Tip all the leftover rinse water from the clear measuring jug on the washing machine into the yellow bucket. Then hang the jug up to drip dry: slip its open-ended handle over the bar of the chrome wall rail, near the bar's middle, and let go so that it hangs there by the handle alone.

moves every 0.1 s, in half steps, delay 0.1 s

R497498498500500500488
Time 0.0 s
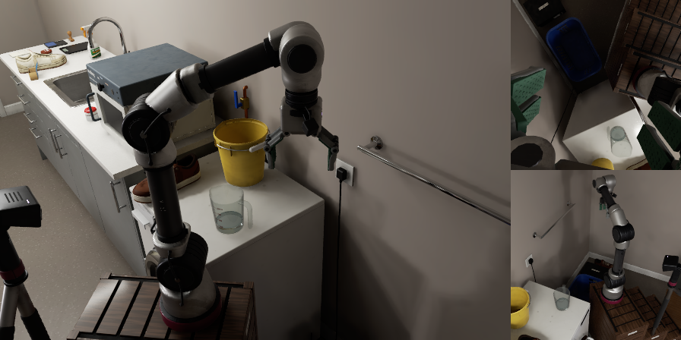C533 R520629461500600500401500514112

R493504507500506500500
R485514524497514501500
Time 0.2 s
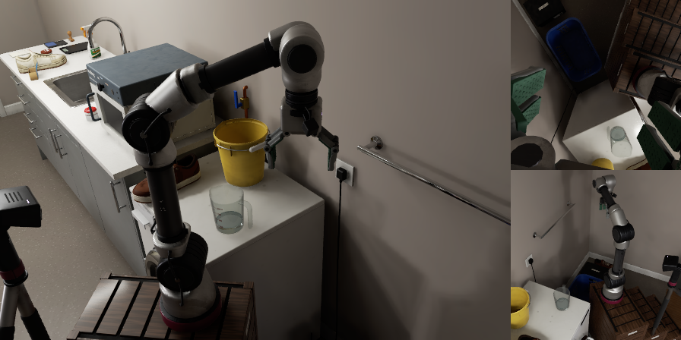C533 R520629461499600500401499514112

R477524540497522501500
R473530549497526501500
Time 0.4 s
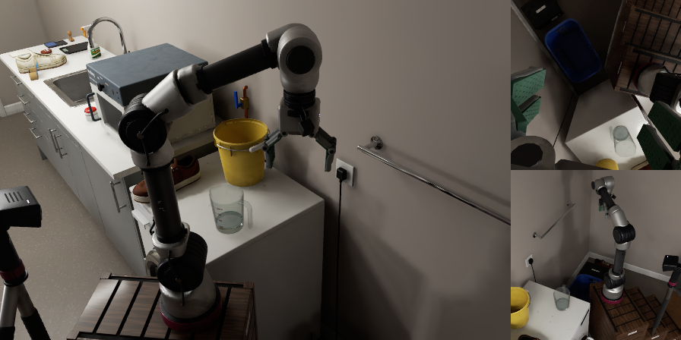C533 R519631464499600500402499518112

R469536556497532501500
R464540563496536502500
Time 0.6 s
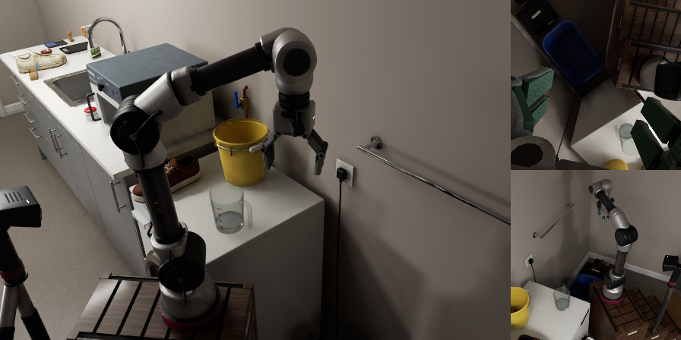C533 R516635470498600498405499530100

R459544567498538503500
R460546569498538503500
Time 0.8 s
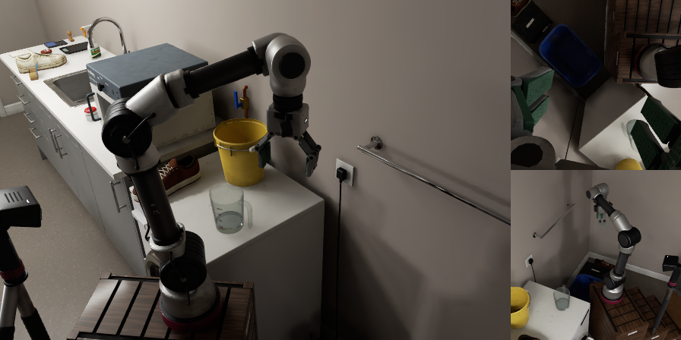C533 R513640477497600496409499542100

R457548570498540503500
R457550570498540503500
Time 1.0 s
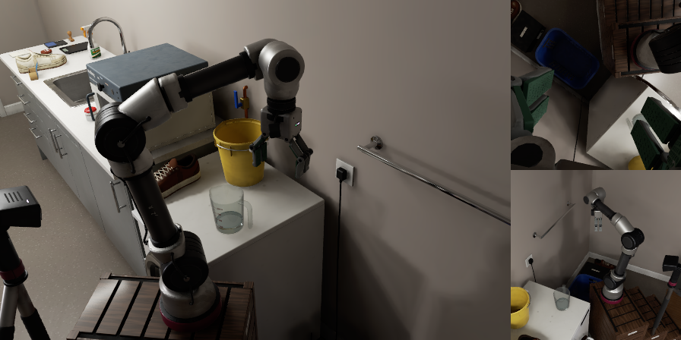C533 R510643482496600495414499552100

R458552568500540504500
R457554570501538506500
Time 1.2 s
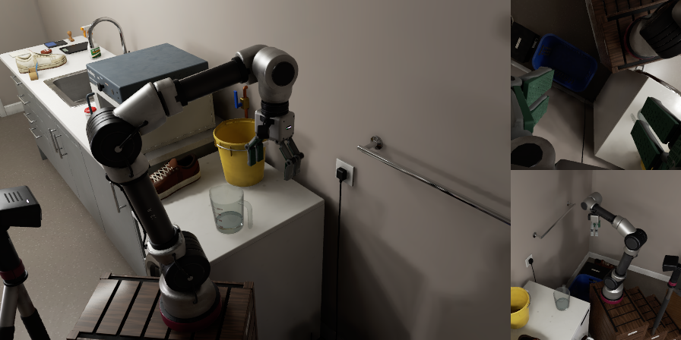C533 R505650492494600493425499566100

R457556570501538506500
R457556570501538506500
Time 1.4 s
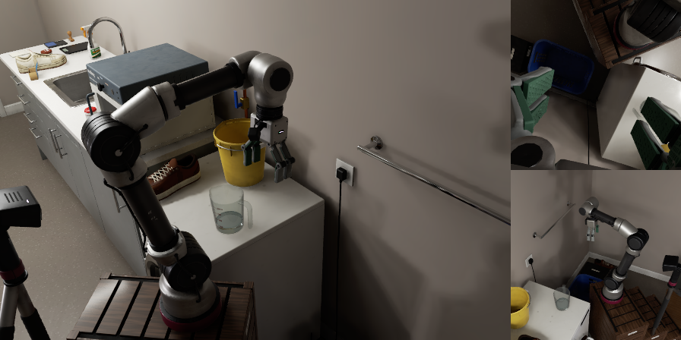C533 R501656499491599494435499576100

R457556570501540506500
R454558571501540506500
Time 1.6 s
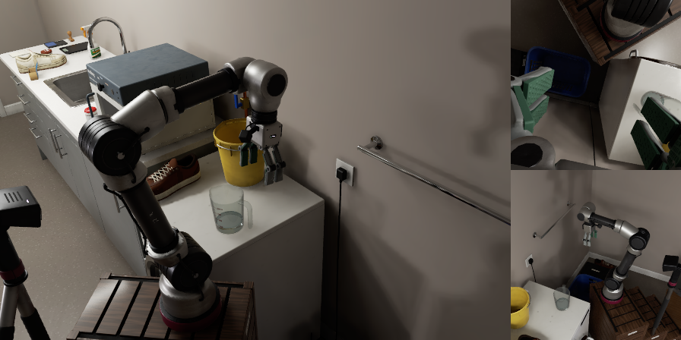C533 R496662506488599494446498584100

R454558571501540506500
R454558571503540507500
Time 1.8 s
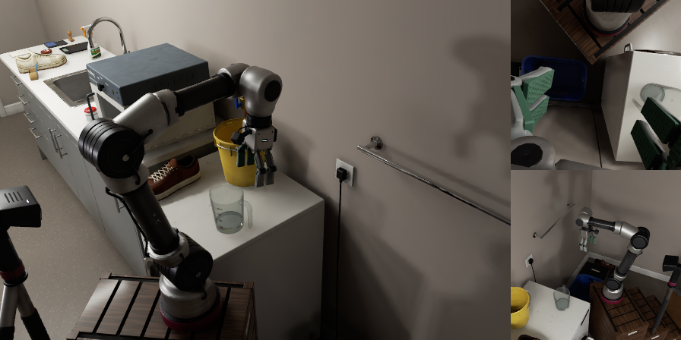C533 R492669514486599495458499591100

R453558572504540505500
R452560571504540505500
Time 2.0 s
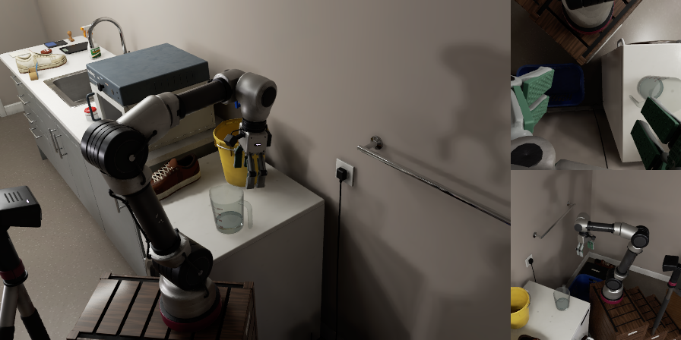C533 R488675521484599497472498596100

R452558571504540505500
R452558571506540506500
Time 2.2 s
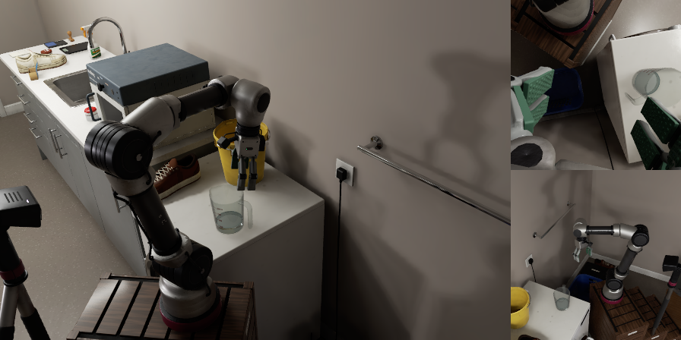C533 R483681528483598499486498599100

R452556571506538506500
R452556571504538505500
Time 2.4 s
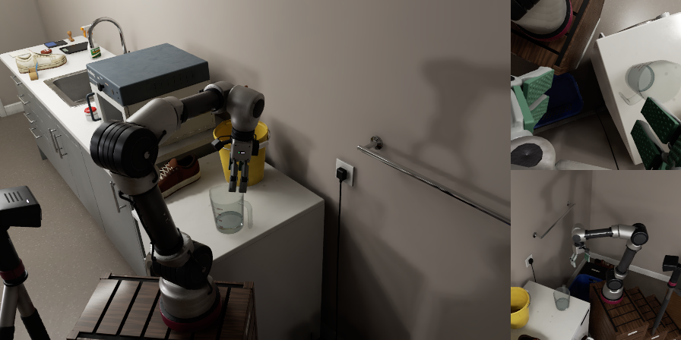C533 R478688536481598503500497600100

R453552569505540503500
R454550568505540503500
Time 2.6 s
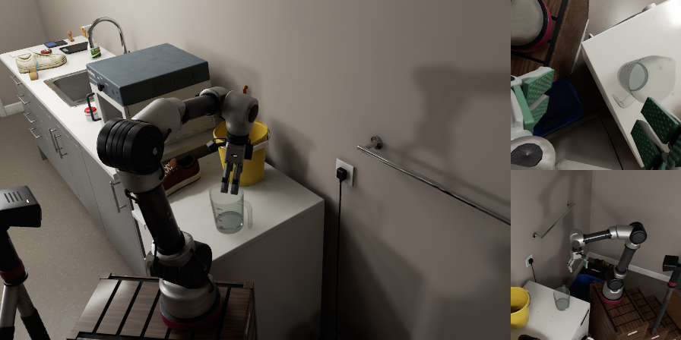C533 R473694543481598505513497599100

R457544560507536504500
R460540555505532503500
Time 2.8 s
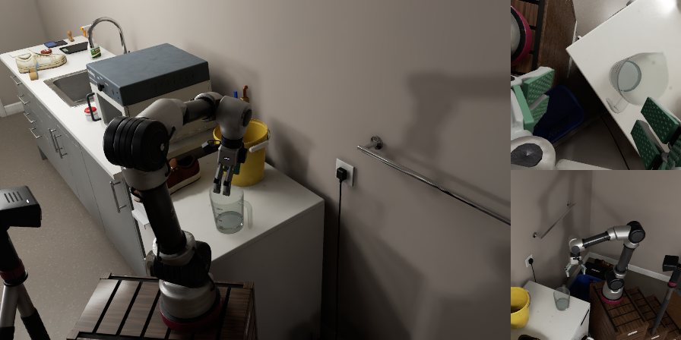C533 R469699550481598509527497596100

R464534548505530503500
R470532543505528503500
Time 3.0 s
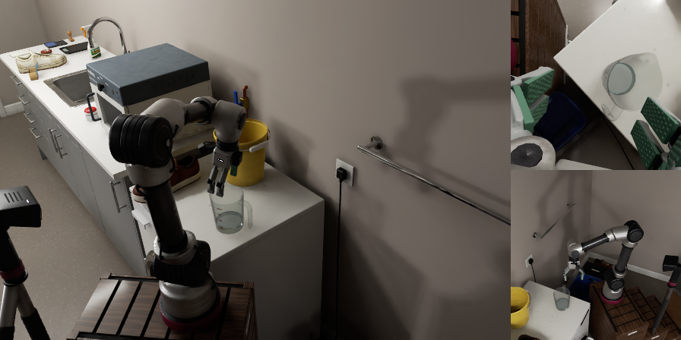C533 R465703555481598511537496593100

R474528536506524502500
R477526528504520500500
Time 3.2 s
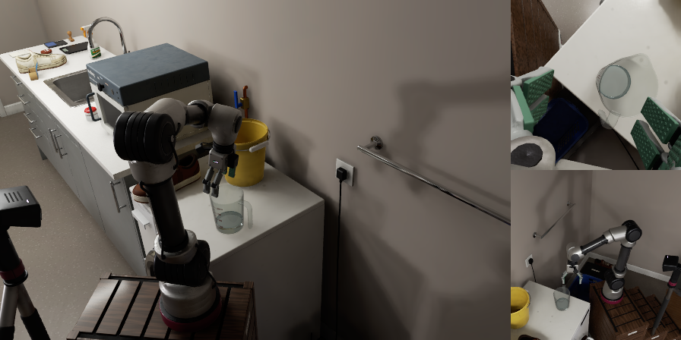C533 R462707560482597514546496589100

R482522524504516500500
R485522519504512500500
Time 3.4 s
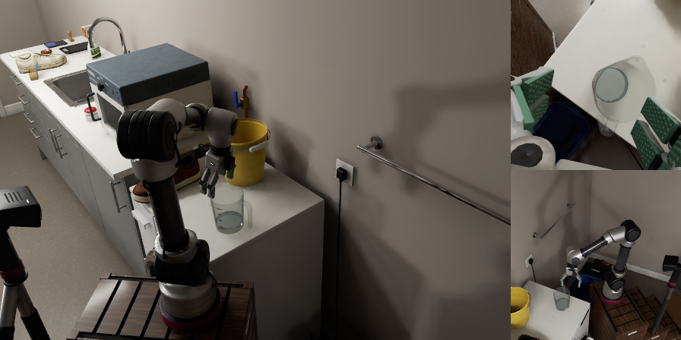C533 R460709562483597516551495586100

R490516512503508499500
hold
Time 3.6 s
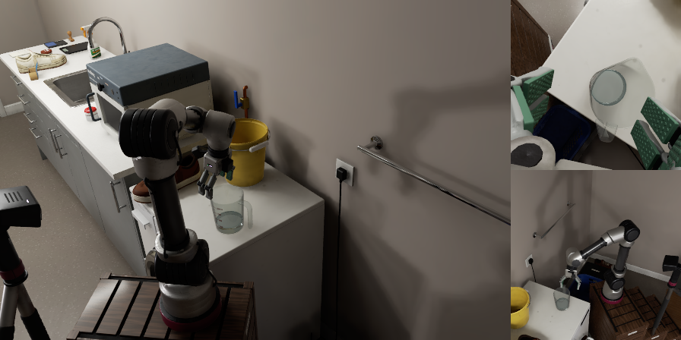C533 R458712564483597518555494583100

hold
hold
